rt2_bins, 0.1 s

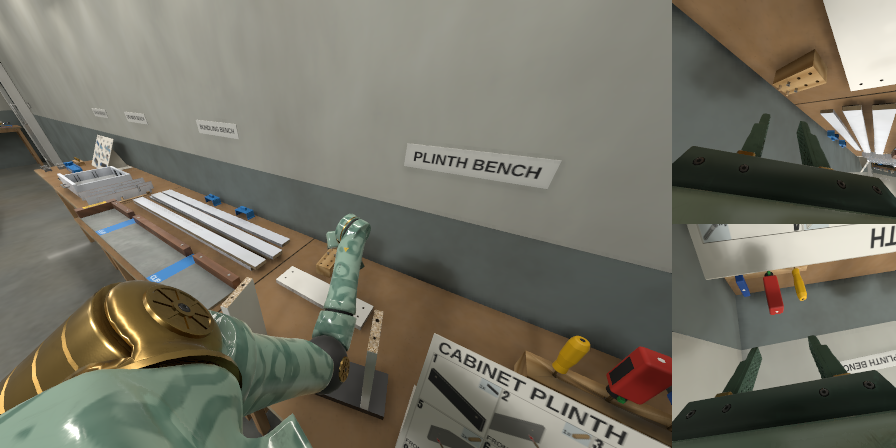R 526 -194 354, 75 35 -57, -42 91 1, 66. L 533 530 180, 38 63 -68, -87 50 -1, 39. Base. Head 49 31. Camera 109 68 627, 57 65 -51, 75 -66 0

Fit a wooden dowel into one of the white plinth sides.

0 128 128 128 128 128 128 103 137 136 119 128 128 128 189 128 128 128 128 128
